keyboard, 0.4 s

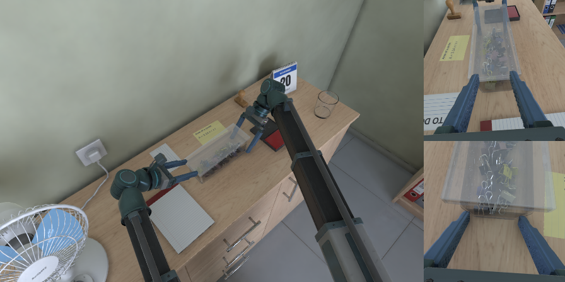R 92 841 644, -45 81 -37, -64 0 77, 78. L -95 772 487, 65 53 54, 64 0 -77, 49. Camera 858, -2 79 61, 100 2 0

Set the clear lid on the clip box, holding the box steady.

R> x7 L> x10
